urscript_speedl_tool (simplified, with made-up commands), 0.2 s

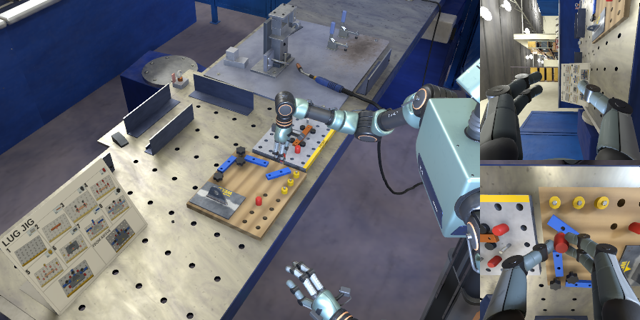R 129 1175 1324, 0 100 0, -48 0 -88, 14, tips 0 -16 145, 12 15 146, -12 15 146. L 106 1027 681, -63 -2 77, -5 100 -2, 55, tips 0 37 145, 12 -35 146, -12 -35 146. Base. Camera 1283, -2 67 74, 100 3 0

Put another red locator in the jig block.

right: speedl(in_tool([0.015, -0.265, -0.003, 0.00, -0.01, -0.55]), a=5)
right: rq_move(255)
right: set_thumb([0.000, 0.000, 0.000])
right: set_index([0.000, 0.000, 0.000])
right: set_middle([0.000, 0.000, 0.000])
left: speedl(in_tool([0.000, 0.000, 0.000, 0.00, 0.00, 0.00]), a=5)
left: rq_move(143)
left: set_thumb([0.000, 0.000, 0.000])
left: set_index([0.000, 0.000, 0.000])
left: set_middle([0.000, 0.000, 0.000])
set_base([0.000, 0.000, 0.00])
